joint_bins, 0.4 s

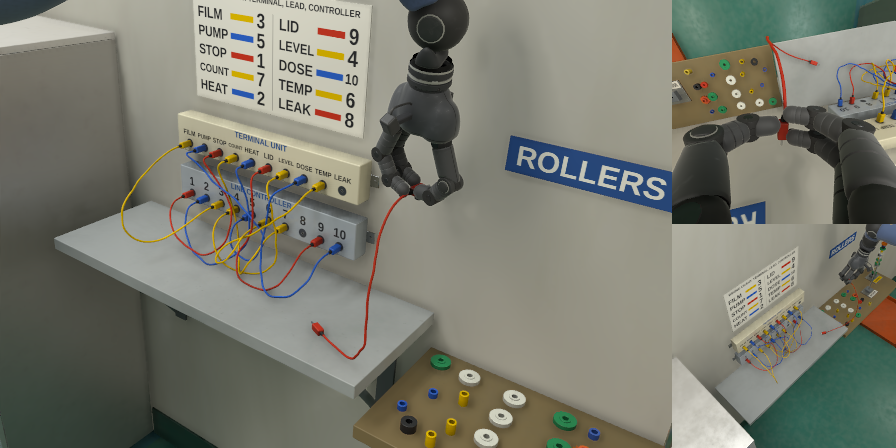R joints 123 48 -131 72 -71 29 27, 906 -569 319, 14 14 -98, 7 99 15, 5, tips 0 -16 159, 15 8 160, -15 14 159. Torso joints 725. Base. Camera 162 -1105 697, 66 61 -43, 70 -72 5

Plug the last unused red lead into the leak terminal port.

116 125 143 151 138 122 128 0 128 128 128 128 128 128 128 128 128 127 128 128 128
